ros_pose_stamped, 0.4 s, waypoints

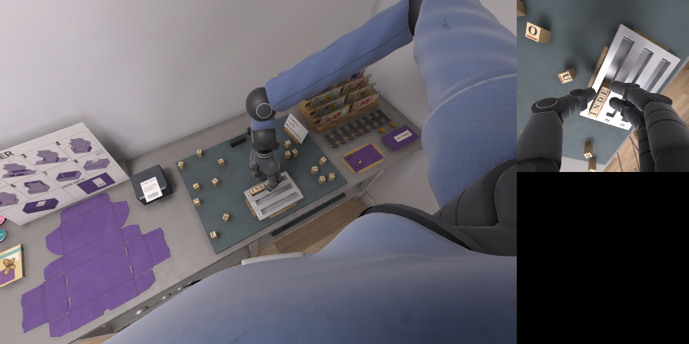R 510 -187 76, -7 -1 -100, -85 -52 6, 22, tips 0 -23 177, 15 21 178, -15 22 178. Head -19 60. Camera 120 -28 896, 46 -16 -87, -33 -95 0
pose: {position: {x: 0.5103, y: -0.1867, z: 0.0757}, orientation: {x: 0.870, y: -0.491, z: -0.029, w: 0.020}}
gripper: {position: 0.0218}
thumb: {thumb_x: 0.0000, thumb_y: -0.0231, thumb_z: 0.1767}
index: {index_x: 0.0152, index_y: 0.0210, index_z: 0.1780}
middle: {middle_x: -0.0152, middle_y: 0.0216, middle_z: 0.1784}
head: {pan: -0.331, tilt: 1.055}

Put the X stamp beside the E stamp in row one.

pose: {position: {x: 0.5228, y: -0.1521, z: 0.0999}, orientation: {x: 0.720, y: -0.694, z: -0.019, w: 0.021}}
gripper: {position: 0.0236}
thumb: {thumb_x: 0.0000, thumb_y: -0.0242, thumb_z: 0.1767}
index: {index_x: 0.0152, index_y: 0.0221, index_z: 0.1786}
middle: {middle_x: -0.0152, middle_y: 0.0223, middle_z: 0.1783}
head: {pan: -0.331, tilt: 1.052}
